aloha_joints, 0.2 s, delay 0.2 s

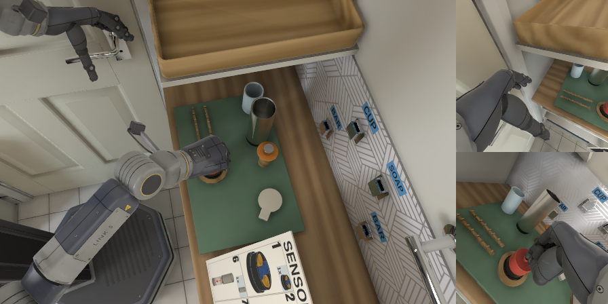R joints -46 6 16 89 -20 -48 25, 489 -7 79, 21 6 -98, 96 18 22, 0, tips 21 43 81, 18 44 123, 7 44 75, -10 40 66, -22 39 60. L joints 11 -18 1 143 2 -82 37, 350 225 242, 28 -34 -90, -77 -63 0, 96, tips 15 12 123, 21 -106 124, 4 -106 125, -13 -107 122, -28 -104 102. Torso joints 741. Base. Camera 410 -261 786, 15 34 -93, 93 -36 2
[0.190, -0.311, 0.013, 2.498, 0.035, -1.424, 0.651, 1.00, 0.015, 0.012, 0.123, 0.021, -0.106, 0.124, 0.004, -0.106, 0.125, -0.013, -0.107, 0.122, -0.028, -0.104, 0.102, -0.799, 0.097, 0.283, 1.558, -0.345, -0.838, 0.441, 0.00, 0.021, 0.043, 0.081, 0.018, 0.044, 0.123, 0.007, 0.044, 0.075, -0.010, 0.040, 0.066, -0.022, 0.039, 0.060, 0.741, 0.000, 0.000, 0.000]

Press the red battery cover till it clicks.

[0.190, -0.289, 0.014, 2.496, 0.036, -1.444, 0.651, 1.00, 0.015, 0.012, 0.123, 0.021, -0.106, 0.124, 0.004, -0.106, 0.125, -0.013, -0.107, 0.122, -0.028, -0.104, 0.102, -0.799, 0.091, 0.281, 1.504, -0.349, -0.827, 0.449, 0.00, 0.022, 0.045, 0.081, 0.017, 0.051, 0.125, 0.006, 0.043, 0.076, -0.010, 0.040, 0.066, -0.022, 0.039, 0.060, 0.739, 0.000, 0.000, 0.000]
